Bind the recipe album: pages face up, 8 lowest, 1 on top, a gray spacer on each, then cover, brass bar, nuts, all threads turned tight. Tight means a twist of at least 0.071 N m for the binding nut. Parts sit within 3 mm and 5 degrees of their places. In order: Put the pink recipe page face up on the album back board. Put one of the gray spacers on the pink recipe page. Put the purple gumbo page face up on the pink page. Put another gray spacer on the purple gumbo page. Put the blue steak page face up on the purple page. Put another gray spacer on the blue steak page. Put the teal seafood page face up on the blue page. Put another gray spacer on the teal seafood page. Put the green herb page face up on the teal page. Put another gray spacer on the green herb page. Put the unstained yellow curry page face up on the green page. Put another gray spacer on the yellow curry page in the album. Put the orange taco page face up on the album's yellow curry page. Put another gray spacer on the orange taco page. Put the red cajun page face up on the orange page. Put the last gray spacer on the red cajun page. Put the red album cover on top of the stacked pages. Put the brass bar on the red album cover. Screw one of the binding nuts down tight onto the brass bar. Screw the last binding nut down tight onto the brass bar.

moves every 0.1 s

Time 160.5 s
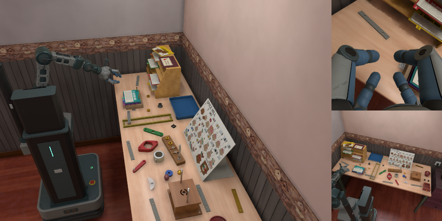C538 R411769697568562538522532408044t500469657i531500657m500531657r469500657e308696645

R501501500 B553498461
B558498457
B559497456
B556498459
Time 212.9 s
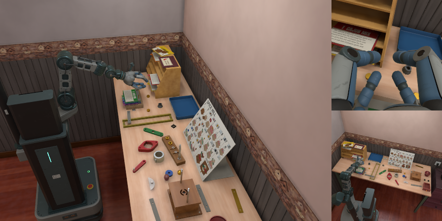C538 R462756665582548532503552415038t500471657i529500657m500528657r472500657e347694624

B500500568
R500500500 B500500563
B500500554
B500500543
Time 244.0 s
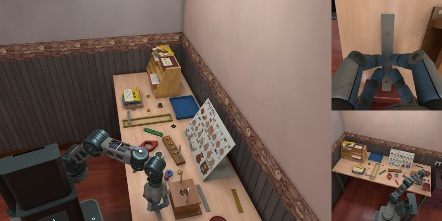C538 R494778430500600500590500456020t500482658i521500658m500520658r481500658e429711462

R500466501
R500471501
R500478500
R500485500e502503498
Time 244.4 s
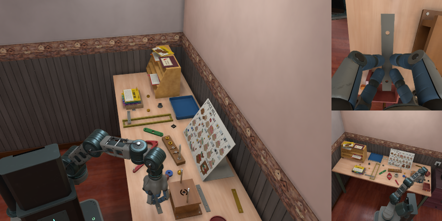C538 R494766431500600500590500456020t500482658i521500658m500520658r481500658e429711461

R500492500e502504500
hold
hold
hold
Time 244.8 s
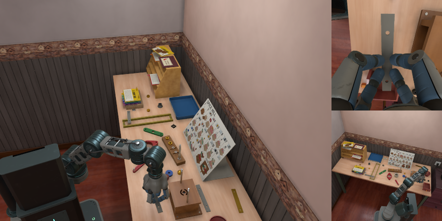C538 R494765430500600500590500456020t500482658i521500658m500520658r481500658e429712461

B502500500
B508500498
B516500495
B525500491
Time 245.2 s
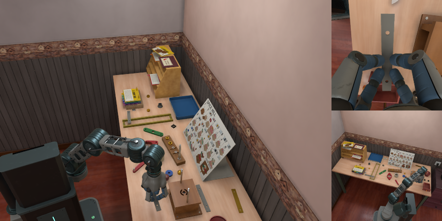C538 R491765434500600500590501456020t500482658i521500658m500520658r481500658e428712463

B533500488
B540499485
B546499483
B553499483
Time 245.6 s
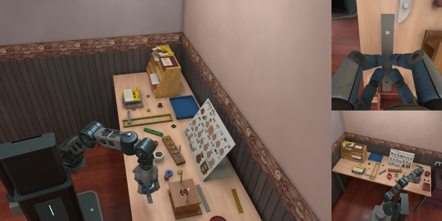C538 R482765444500600500587500451020t500482658i521500658m500520658r481500658e420712476

B558499483
B562499480
R499500499 B565499478
B568498477
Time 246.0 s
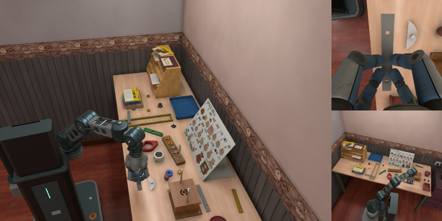C538 R469765462500600500584500446020t500482658i521500658m500520658r481500658e410712497

B569498477
B569499479
B567499480
B565499478
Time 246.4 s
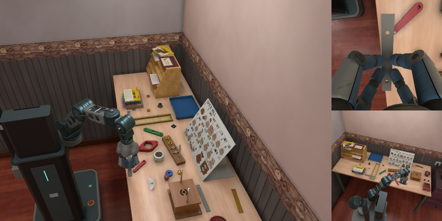C538 R456765482500600500580500441020t500482658i521500658m500520658r481500658e400712521

B562499478
B559499481
B553499482
B547499484
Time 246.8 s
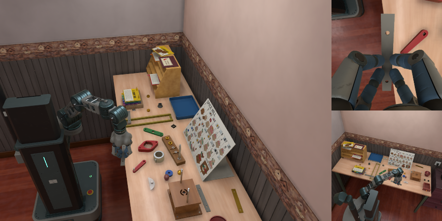C538 R447765499500600500577500436020t500482658i521500658m500520658r481500658e392712542

R501500499 B540499487
B533499490
R500500500 B525500493
B517500496
